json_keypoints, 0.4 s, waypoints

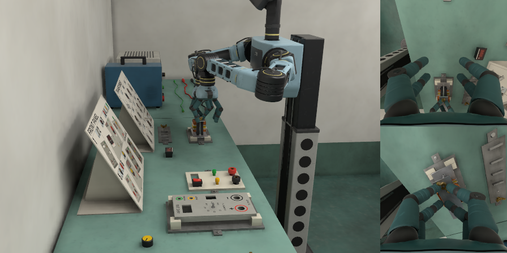R 356 33 112, 0 1 -100, 91 -42 0, 8, tips 18 -12 130, 19 12 130, -19 8 129, -19 -8 129. L 363 236 161, 0 0 -100, 100 -1 0, 55, tips 19 36 131, 19 -35 131, -19 -35 131, -19 36 131. Base. Camera 581 1778 635, -9 -95 -31, -100 10 1
{"right": {"points": [355.8, 31.9, 231.6, 343.3, 38.4, 111.6, 368.7, 26.7, 111.6], "thumb": [18.3, -11.8, 130.2], "index": [18.6, 12.4, 130.4], "middle": [-18.6, 8.4, 128.7], "ring": [-18.6, -8.2, 129.3]}, "left": {"points": [362.9, 236.1, 280.9, 400.9, 235.8, 161.0, 325.6, 236.4, 160.8], "thumb": [18.6, 36.0, 130.5], "index": [18.6, -35.4, 130.9], "middle": [-18.6, -35.3, 130.7], "ring": [-18.6, 35.8, 131.0]}, "base": [0.0, 0.0, 0.000]}

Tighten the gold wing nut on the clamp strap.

{"right": {"points": [350.3, 35.5, 231.0, 343.4, 43.0, 111.0, 357.6, 28.8, 111.0], "thumb": [18.3, -9.8, 130.2], "index": [18.6, 8.6, 129.2], "middle": [-18.6, 9.4, 129.7], "ring": [-18.6, -8.9, 129.4]}, "left": {"points": [362.8, 236.1, 281.0, 401.2, 235.9, 161.1, 325.2, 236.4, 160.9], "thumb": [18.6, 36.2, 130.5], "index": [18.6, -35.8, 131.0], "middle": [-18.6, -35.6, 130.7], "ring": [-18.6, 36.4, 131.0]}, "base": [0.0, -0.2, 0.000]}
